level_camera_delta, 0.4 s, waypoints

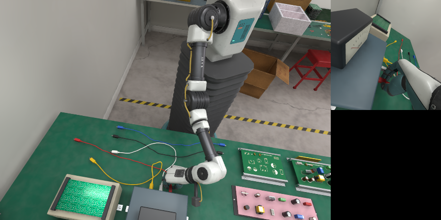R 88 802 204, -5 99 -10, -95 -1 31, 9, tips 14 36 124, 23 59 125, 6 59 126, -10 42 58, -22 41 52. Base. Camera 870, 6 78 62, 100 -8 0

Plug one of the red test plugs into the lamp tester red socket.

R501498487500508500491t506527489i498486495m499485493r500501498l500501499 B500500500
